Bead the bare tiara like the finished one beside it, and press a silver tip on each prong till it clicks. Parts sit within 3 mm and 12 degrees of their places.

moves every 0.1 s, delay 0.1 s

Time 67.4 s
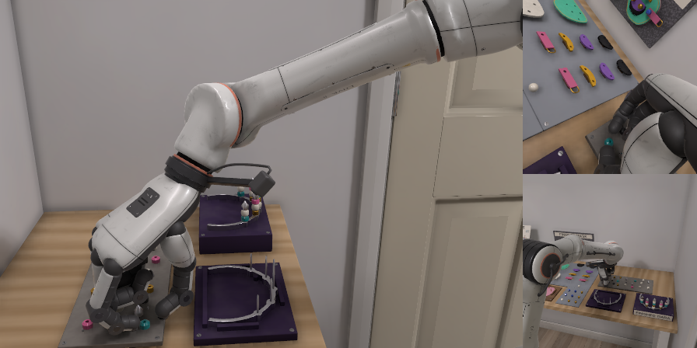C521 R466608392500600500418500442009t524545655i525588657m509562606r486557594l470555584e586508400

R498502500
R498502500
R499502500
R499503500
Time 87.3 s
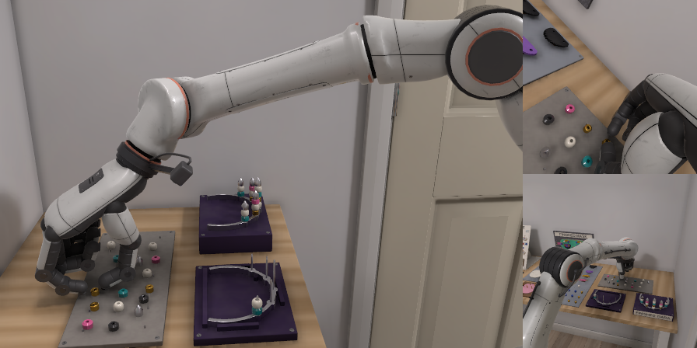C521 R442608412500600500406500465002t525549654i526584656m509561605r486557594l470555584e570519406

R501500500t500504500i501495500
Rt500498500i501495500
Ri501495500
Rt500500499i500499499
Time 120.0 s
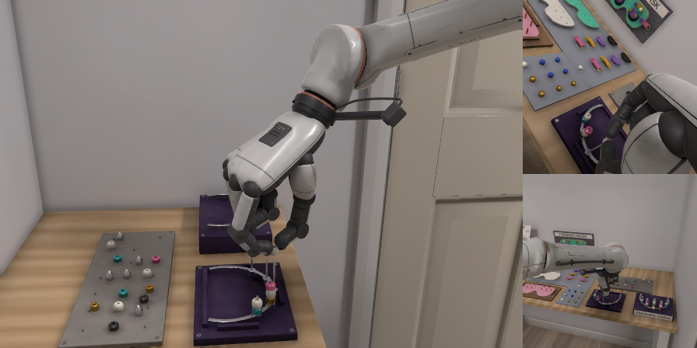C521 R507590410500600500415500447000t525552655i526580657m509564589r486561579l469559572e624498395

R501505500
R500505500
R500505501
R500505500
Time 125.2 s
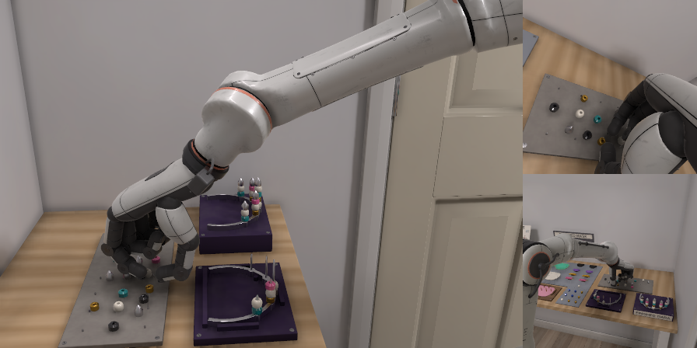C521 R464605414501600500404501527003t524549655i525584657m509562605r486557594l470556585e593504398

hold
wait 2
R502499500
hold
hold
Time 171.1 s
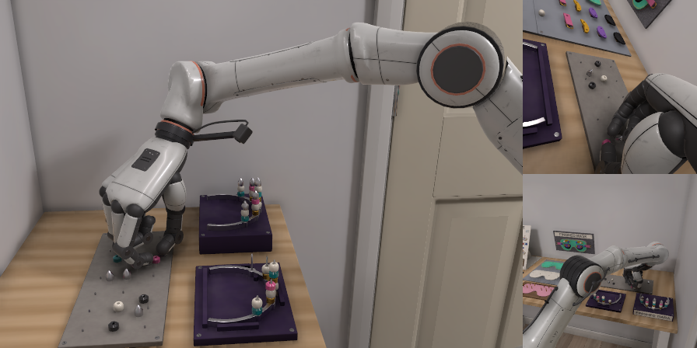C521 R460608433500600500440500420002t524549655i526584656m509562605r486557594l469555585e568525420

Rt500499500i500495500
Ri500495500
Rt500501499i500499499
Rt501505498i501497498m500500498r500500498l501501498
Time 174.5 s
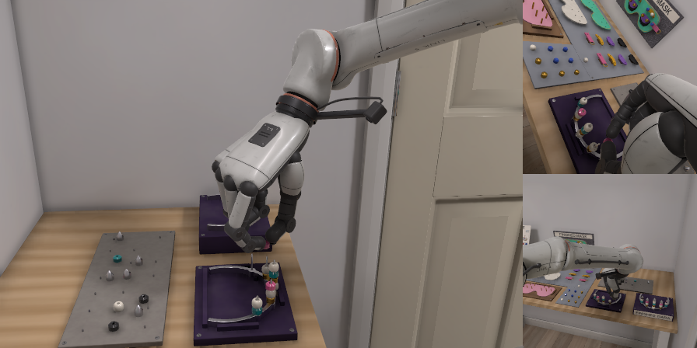C521 R504593418500600500425500434000t524551655i526579657m509564589r486561579l469559572e614499400

R501504498
R501505499
R501505500
R501505500
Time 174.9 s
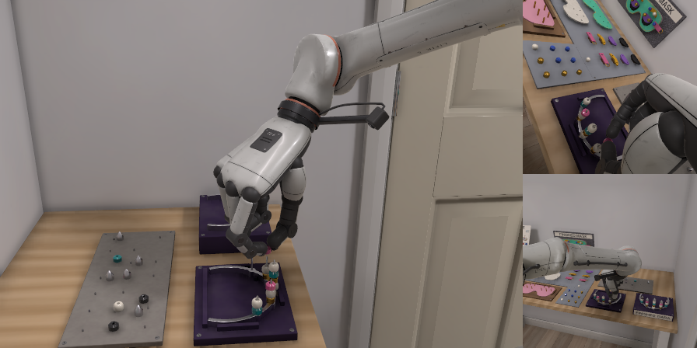C521 R505595417500600500425500434000t524551655i526579657m509564589r486561579l469559572e615499400

R500505500
R500505500
R500505500
R500505500
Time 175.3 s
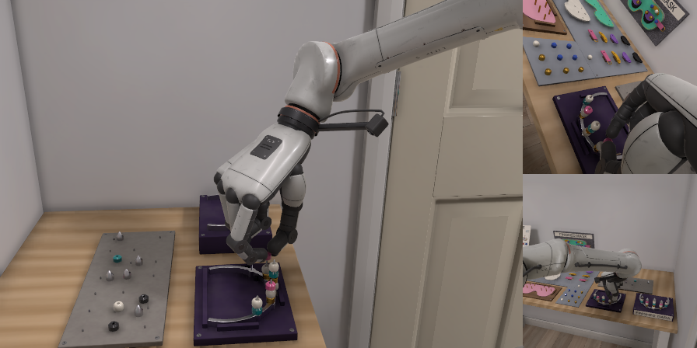C521 R505597418500600500425500434000t524551655i526579657m509564589r486561579l469559572e614499400

R501504500
R501504500t500504499i500497499
Rt500501500i500499500
R500501499t500499500i500501500
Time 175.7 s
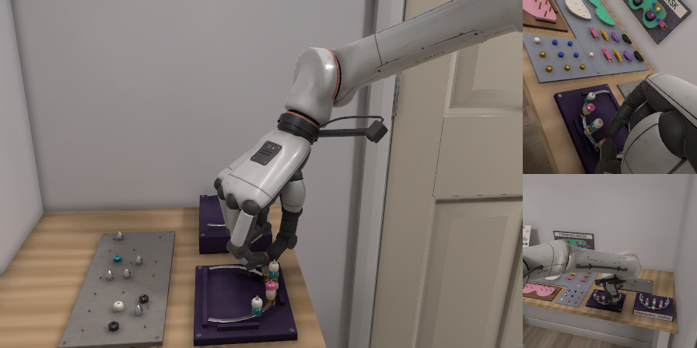C521 R505600418500600500425500434000t524552655i526579657m509564589r486561579l469559572e613499400

Rt500497500i500502500
R501500500t500497500i499503500
Rt500497500
Rt500499500i499503500m500499506r500498505l501498504
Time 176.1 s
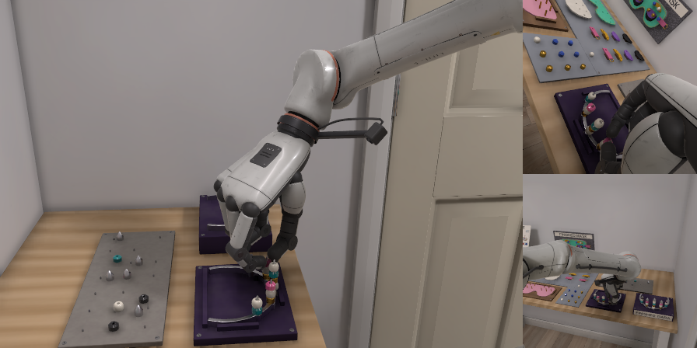C521 R505600417500600500425500434002t524549655i526581657m509564589r486561579l469559572e613499400

R500497500t500501500i500502500m500499508l500498504
R500491500m500500508r500497510l501497508
R497488501m500501506r500499506l500499505
R489490503m500502505r500500505l501500505
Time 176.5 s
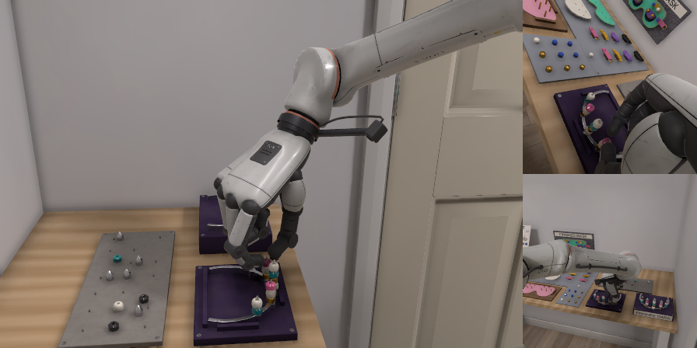C521 R505599418500600500425500434003t524549655i525584657m509563597r486559585l469557577e614499400

R476494507500498499500m500500503r500500503l501500502
R463498511500497499500m500500503r500499504l501500502
R454501513499497500500r500500503l500500502
R452503514499496501500m500500502r500499502l500500502
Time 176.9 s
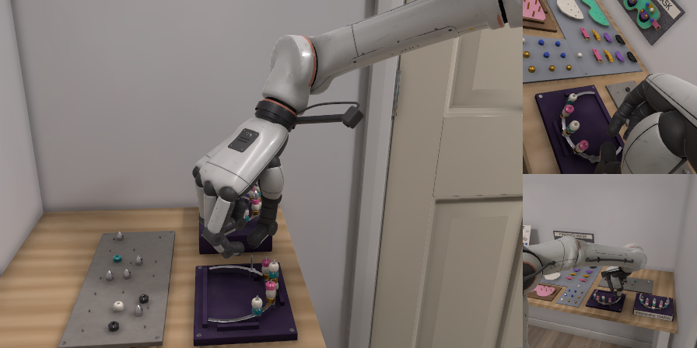C521 R494596421501600500427501432003t524549655i526584657m509563601r486558592l470556582e604501404

R451504515500496501500m500499502
R450505515501497501500l501499501
R451506514500497501500m499499502
R451507515500497502500
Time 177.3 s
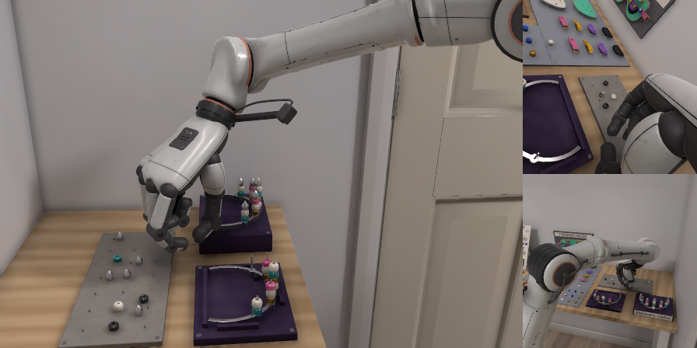C521 R473598427502600500431501428002t524549655i526584657m509562604r486557594l470556584e584511413

R454508514500497502500
R459508512500497502500
R464508511501497502500
R474508508
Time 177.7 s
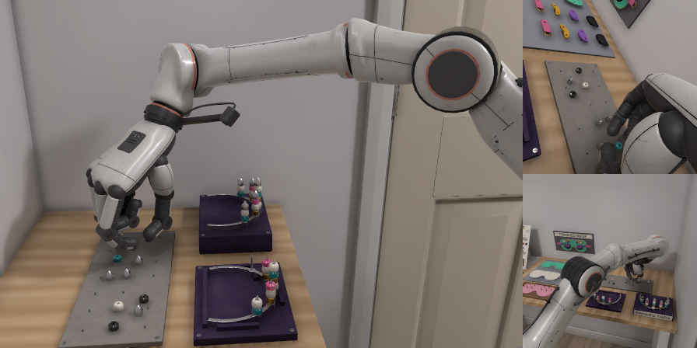C521 R453601434501600499434500425002t524549655i526584657m508562605r486557594l470555584e565529421

R484507504500499501500
R494503501
R499500500
hold
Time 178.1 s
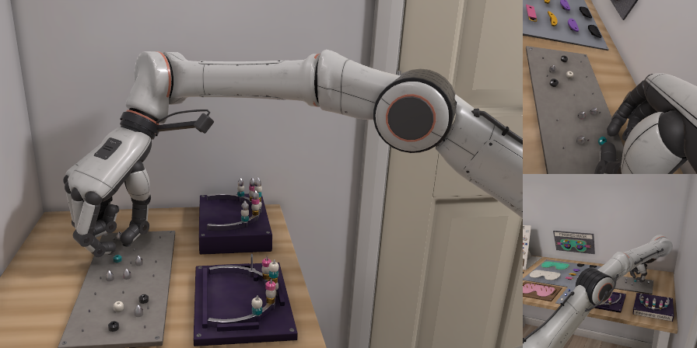C521 R445605436501600499436500423002t524549655i526584657m508562605r486557594l470555584e556542424

hold
R500504496
R499508493
R500508494
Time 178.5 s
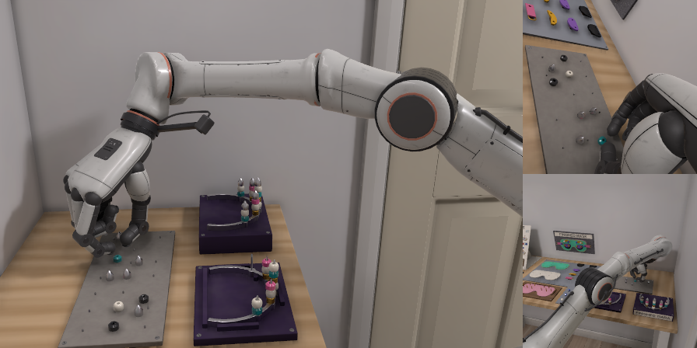C521 R445605436501600500436500423002t524549655i526584657m508562605r486557594l470555584e557541424

R501505498t500503500i500497500
R501502500t500505500i500494500
R501501500
R501500500t500504499i501494499
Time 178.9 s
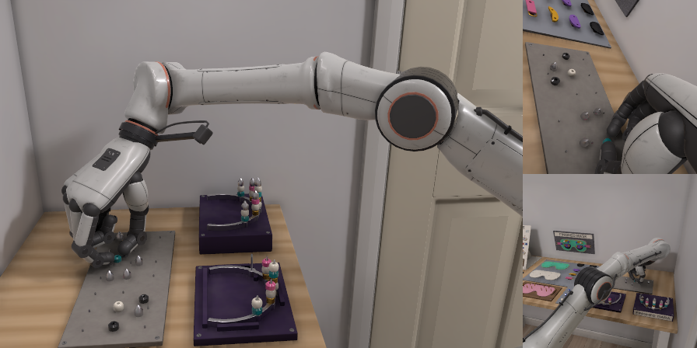C521 R444609434501600500436500423000t524552655i526582657m508562605r486557594l470555584e557541423

Rt500500498i500498498
Rt501503497i501496497m500500498r500501498l500500499
Rt501505496i501494496m501500495r500500496l501500496
Rt501506497r500500496
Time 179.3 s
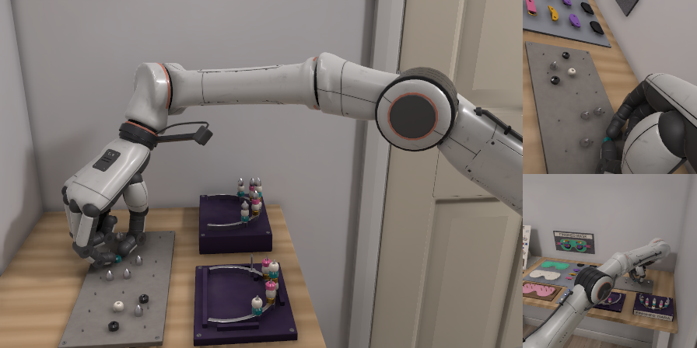C521 R444609434501600500436500423000t524552655i526580657m509562604r486557593l470555584e557541423

Rm500500495r500500496l501501496
Rt501505498i501495498m500500496r500500496l501501496
R502498499t501504499i501497499m500500496r500500496
Rt500503499m500500496r500501496l500501497
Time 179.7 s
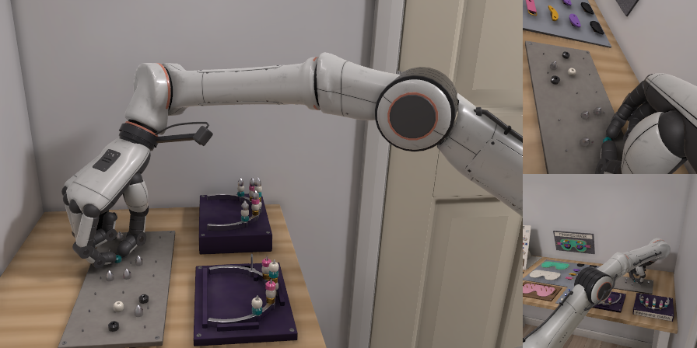C521 R444609434501600500436500423000t524552654i526580657m509562598r486557588l470556579e557541423

Rt501503499m500501497
Ri500497499r499502498
hold
R501495500
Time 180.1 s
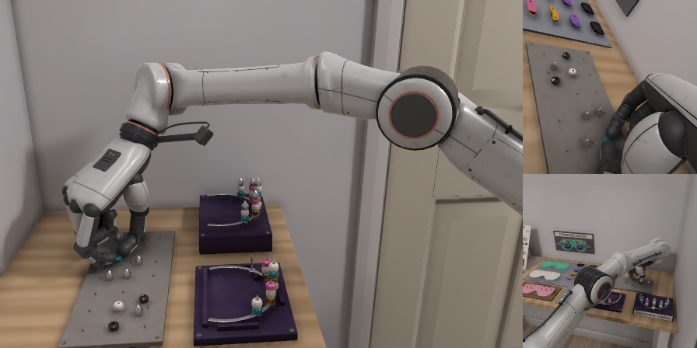C521 R445609434501600500436500423000t524552655i526580657m509563594r486558584l470557576e557540423

R501489500
R507483499
R517480497500501500500
R529480495500503501500
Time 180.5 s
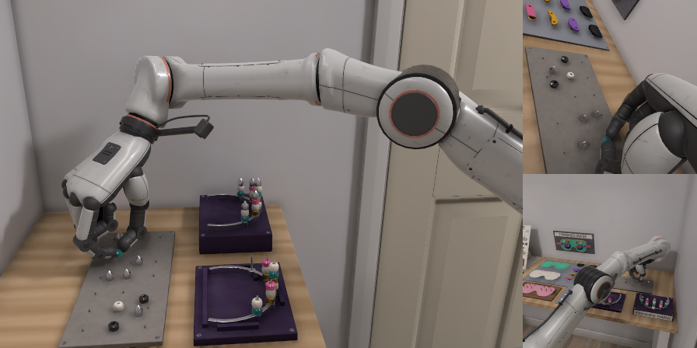C521 R445605434501600500436500423000t525552655i526580657m509563594r486558584l470557576e558539423

R540483493500504501500m500500501r500501500
R546486491500503500500t500504498i500496498m499500500
R550488490500503499500i501496498m500500498r500501498l500501499
R553489490500504499500t501505497i501495497m500501497r500501497l500501498
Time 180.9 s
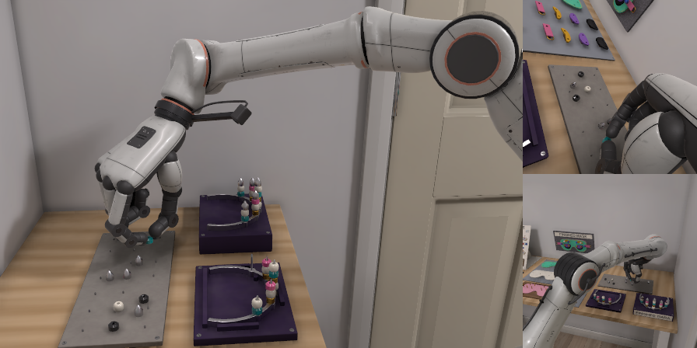C521 R461598432499600500432499426000t525552655i526580657m509563594r486559584l470557576e574519417

R554491490500504499500t501506497m500501497l500501498
R555493489500504499500i501494497m500501497r499501497l500501498
R551496490500504498500r499502498
R545498491500503498500
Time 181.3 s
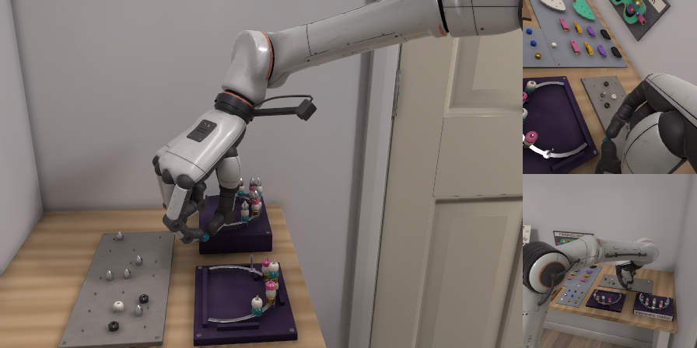C521 R484594427498600500427499431000t524552655i526580657m509564591r486560581l469559574e595505409

R532502494500502498500r500501499
R519504497
R507503499
Ri501495497l500500499
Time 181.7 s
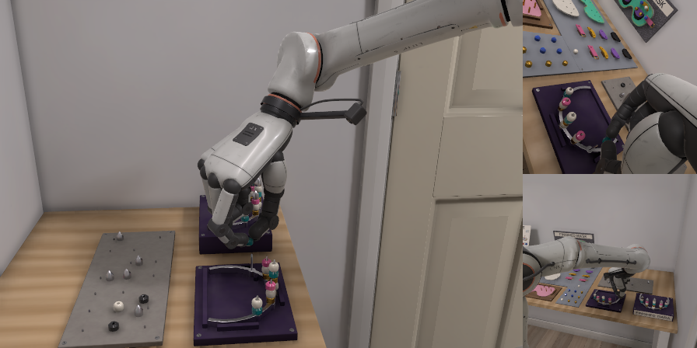C521 R498595424499600500425499434000t524552655i526580657m509564589r486561580l469559573e608500403

Rt501504498i501497498
R500499499500500500500t500503499i500498499m500499502r500499501l501499501
Rm500499503r500499503l502499503
Rm500499504
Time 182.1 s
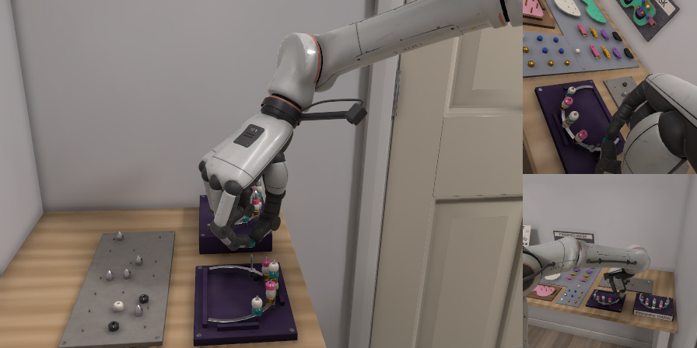C521 R499595424500600500425500434000t525552655i526580657m509564590r486561580l468559572e608500403

Rr500499503l501499503
hold
R500500500
hold
hold
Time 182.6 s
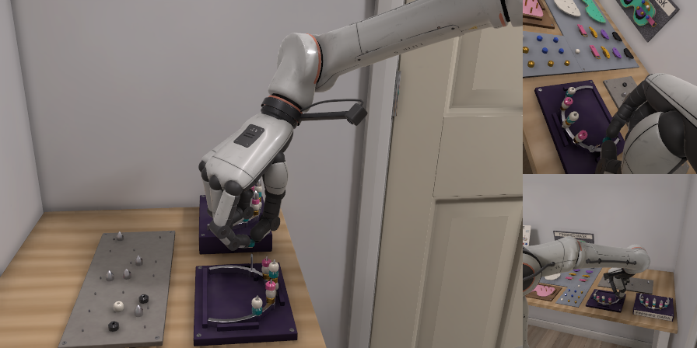C521 R498595424500600500425500434000t524552655i526580657m509563593r486559584l469557576e608500403

Rm500500502
R502501499
R502502498
R502503498
R501504499
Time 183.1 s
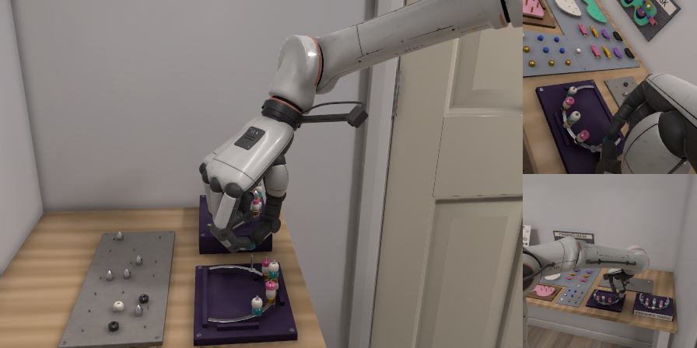C521 R499596424500600500425500434000t524552655i526580657m509563595r486559584l469557576e608500403

R501505500
R501505500
R500504500
R500504500
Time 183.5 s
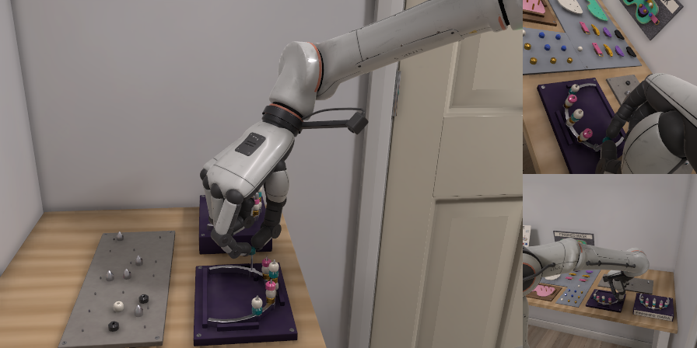C521 R499598424500600500425500434000t524552655i526580657m509563595r486559584l469557576e608500404

R501504500
R501505499
R501505499
R500505500
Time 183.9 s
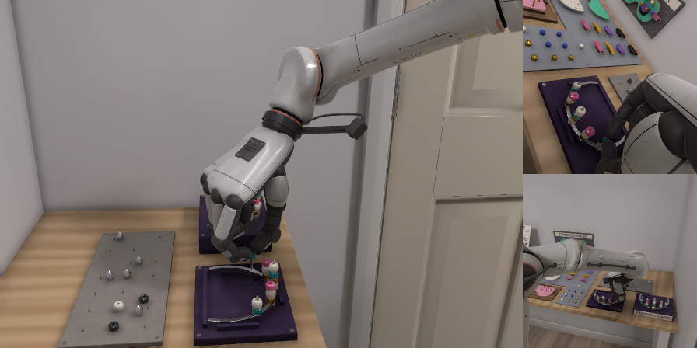C521 R499600424500600500425500434000t524552655i526580657m509563595r486559584l469557576e607500404

R500504500
R500504500
R501504499
R501504499t501503499i501497499
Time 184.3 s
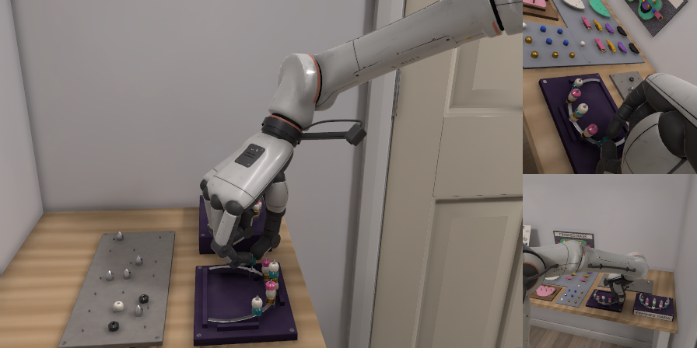C521 R499603424500600500425500434000t524553655i526580657m509563595r486559584l469557576e606501404

R500504499
R500505500
R501504500t500501499i500499499
Rt499500500i500501500
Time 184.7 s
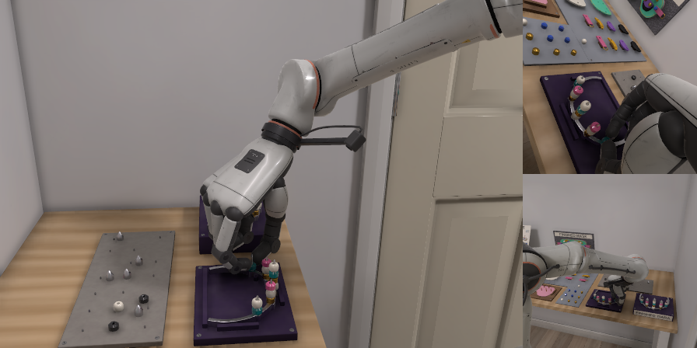C521 R499605424500600500425500434000t524552655i526580657m509563595r486559584l469557576e605501405

R501500499t499499500i499502500
Rt500498500i499503500
Rt500497500i499503500
Ri500503500m500500501r500500501l500500501
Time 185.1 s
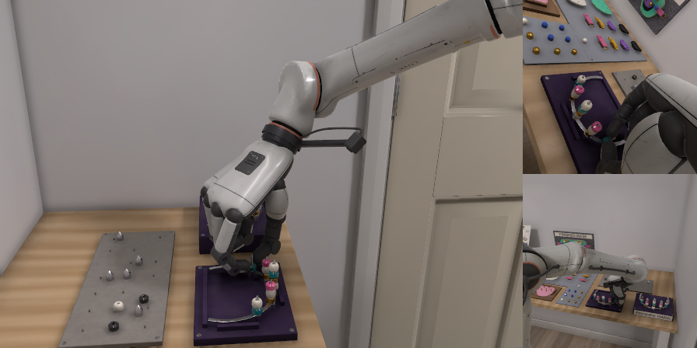C521 R499605423500600500425500434000t524551655i526582657m509563595r486559584l469557576e605501405

Rm500500503r500499503l500499502
R500494500
R500487500m500500503r500500503l500500502
R497480498500499500500t501500500m500500503r500500503l501500502
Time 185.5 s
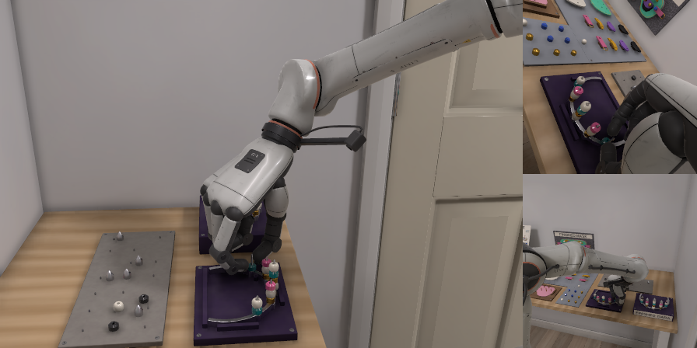C521 R499604423500600500425500434003t524549655i526584657m509563598r486558587l469556578e606501405

R492478496500498500500m500500503l501500502
R479482490500495500500m500500503r500500503l501500502
R464488483500491500500m500500503r500500503l500500502
R454496479500490499500m500500503r500500503l500500502
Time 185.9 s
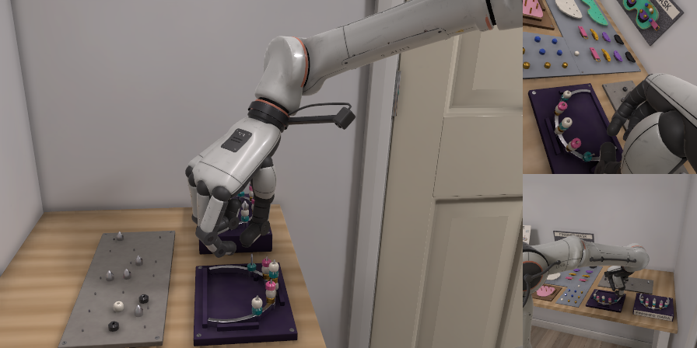C521 R492596420499600500429500430003t525549655i526585657m509562601r486558590l469556581e604501405

R450500478500489500500m500500503l500500502
R451504478499489500500r500499502l501500502
R451507477499489501500
R454511479500489501500l501499501
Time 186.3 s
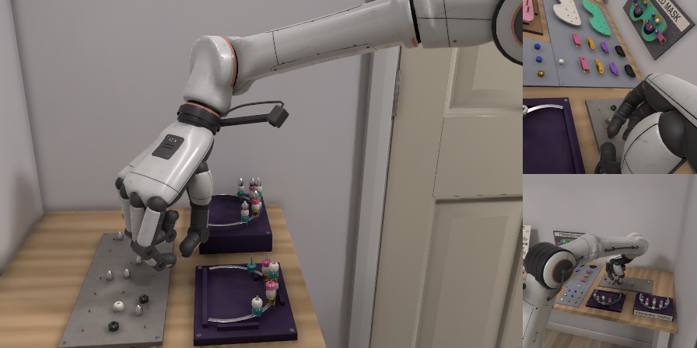C521 R470596411502600500442501419003t525549655i526585657m509562605r486558593l470556583e584510408

R457514480500490501500l500499501
R468516485499493502500
R482514492499496502500
R494508497
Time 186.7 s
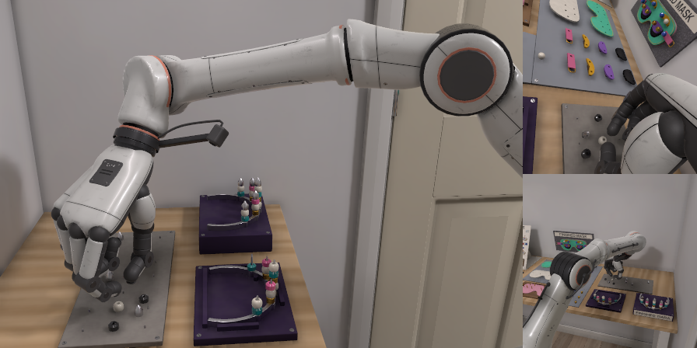C521 R454603404502600500453501412003t525549655i526585657m509562605r486557594l469555584e565525409

R499503499
hold
hold
hold
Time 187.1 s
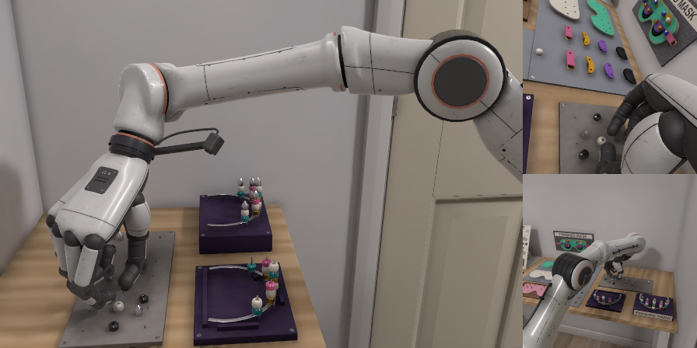C521 R453604403501600500454500411003t525549655i526585657m509562605r486557594l469555584e563527410

hold
R501504497
R502508494
R502508495
R501505498t500503500i500497500
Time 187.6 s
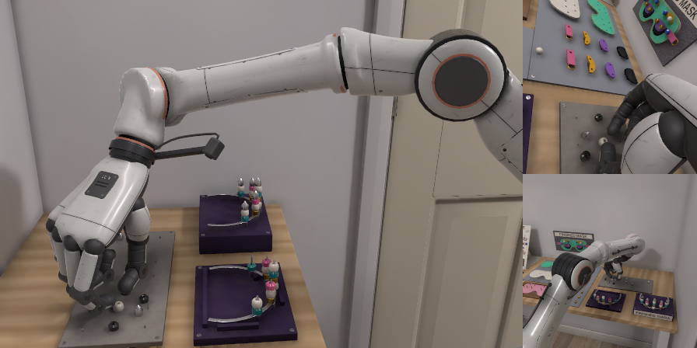C521 R453607402500600500453500412003t525549655i526585657m509562605r486557594l469555584e563526409

Rt500505500i500494500
R501501500
R501500500t500504500i501494500m499500501
Rt500499499i500498499
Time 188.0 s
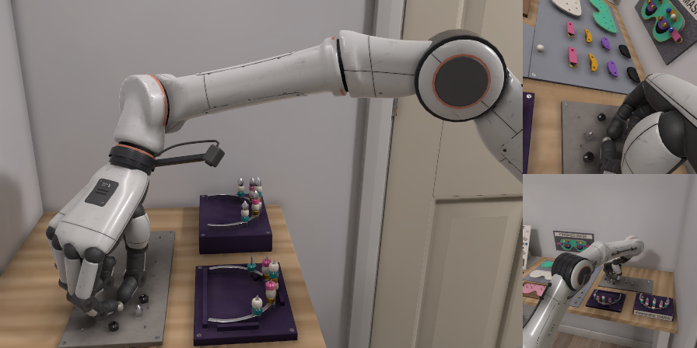C521 R453608402500600500453500412000t525553655i526580657m509562605r486557594l469555584e563526409

Rt500502498i501497498m500500499r500500499l501500499
Rt501505497i501495497m500500495r500500496l501501496
R501498500t501506497i501495497
R501493500m500500495r500500496l501501496
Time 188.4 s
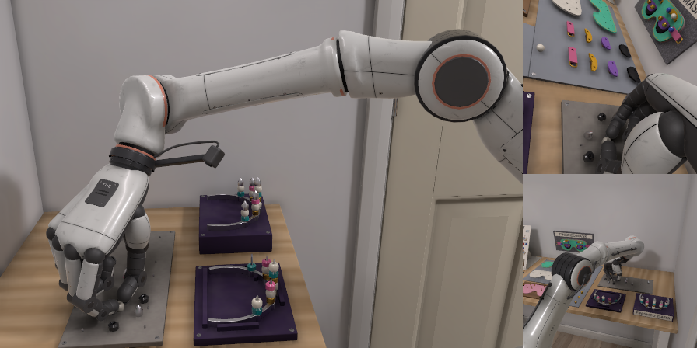C521 R453608402500600500453500412000t524552655i526579657m509562603r486557592l470556583e563527409

R502486501t501507497i501494497m500500496r500500496l501501497
R509481504500502500500m500500496r500500496l501501497
R518480509500504500500m500500496r500501496l500501497
R531482515500506500500m500500496r500501496l500501497
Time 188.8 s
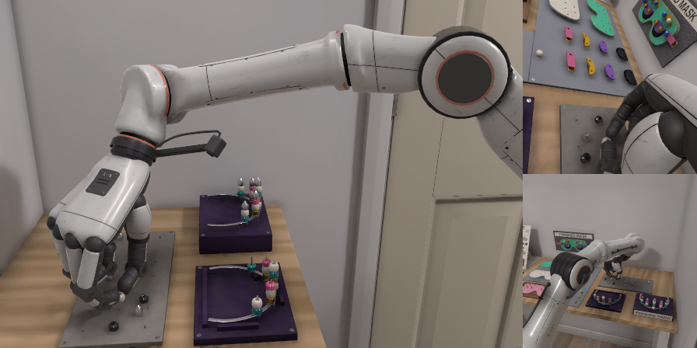C521 R454604402500600500452500412000t524552655i526579657m509562597r486557587l470557578e565524409

R541483519500509500500m500500496r499501496l500501497
R545485522500510500500m500500496r499501496l500501497
R547488523500510500500m500501496l500501497
R547491523501510499500r500502498
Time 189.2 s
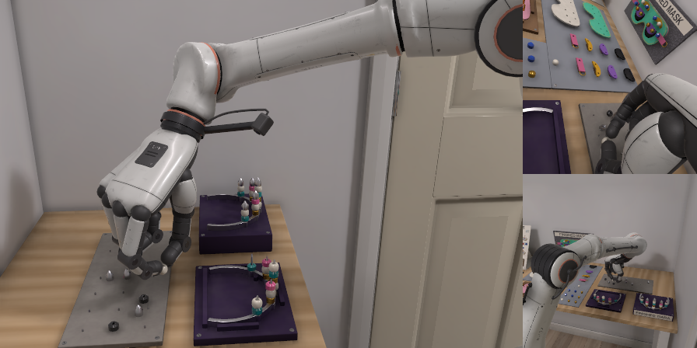C521 R470597410499600500442499419000t525552655i526579657m509562592r486558582l470558574e582511408

R547492522501510499500
R543495521500510499500
R540498520500509498500m500501499r499502499
R529502514500506498500
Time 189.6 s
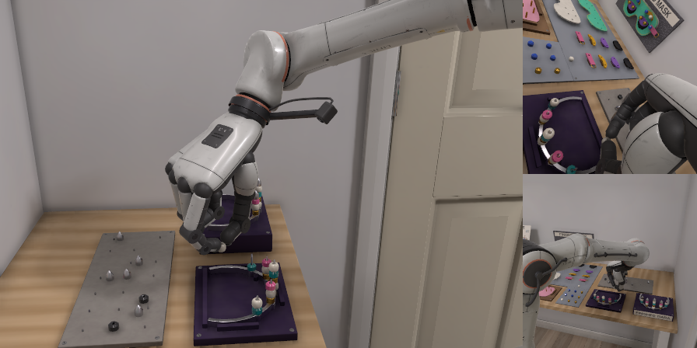C521 R490594420498600500430499429000t525552655i526579657m509563590r486560580l469559572e601502405

R517504508501503499500
R507503504501501499500
hold
hold
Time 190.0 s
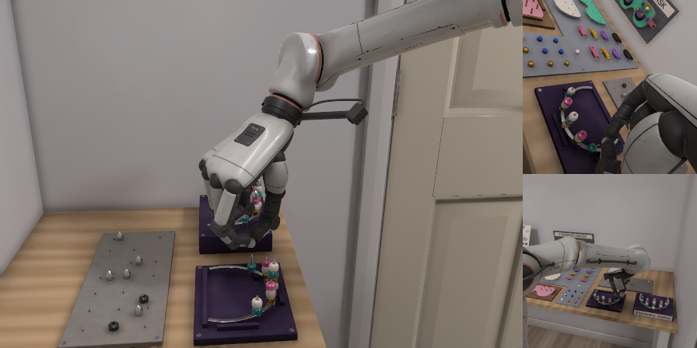C521 R498595424499600500425499434000t525552655i526579657m509564589r485561580l469559572e608500403

hold
R501500499
R502502498
R501503497
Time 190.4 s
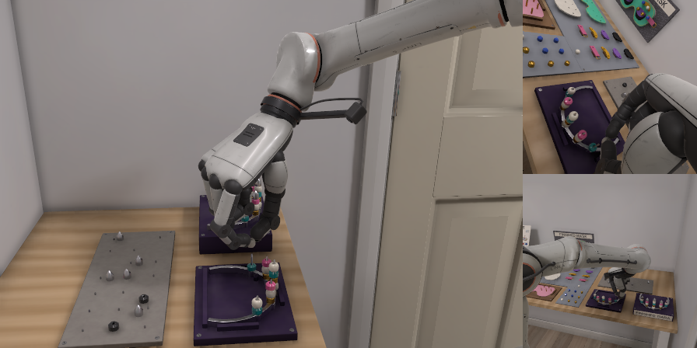C521 R499595424500600500425500434000t525552655i526579657m509564589r485561580l469559572e608500404

R501504498
R501505499
R500504500
R500504500
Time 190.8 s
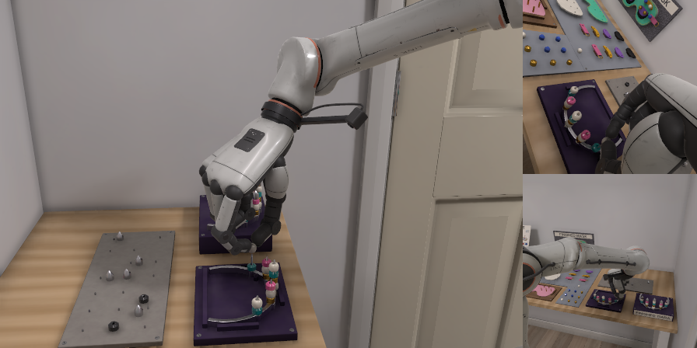C521 R499597423500600500425500433000t525552655i526579657m509564589r485561580l469559572e608500404

R501504500
R501504500
R500504499
R500505499
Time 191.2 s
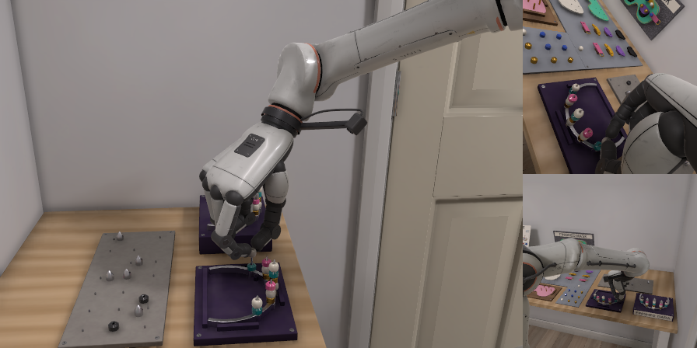C521 R499599423500600500425500433000t525552655i526579657m509564589r485561580l469559572e607500404

R501505499
R501505500
R500504500
R500503500t501503499i500497499
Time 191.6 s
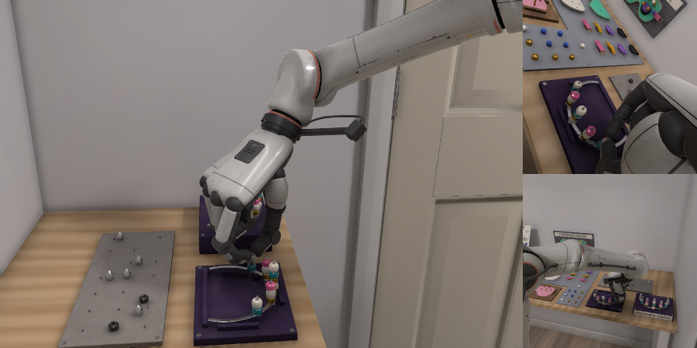C521 R499601423500600500425500433000t524552655i526579657m509564589r485561580l469559572e606501404

Rt499500500i500499500
R500500499t500499500i500501500
Rt500498500i500502500
R501500500t500497500i500504500
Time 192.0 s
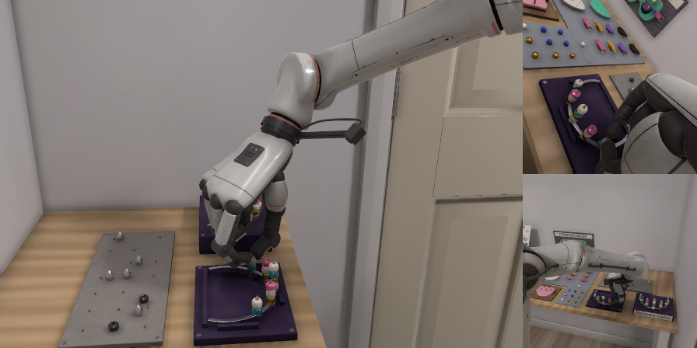C521 R499602423500600500425500434000t524551655i526579657m509564589r485561580l469559572e606501404

R501500500t500497500
Ri499503500m500499503r500499502l500499502
R501496500t500500499m500498509r500497505l500498505
R501490500t500501500m500497511r501495506l500498504
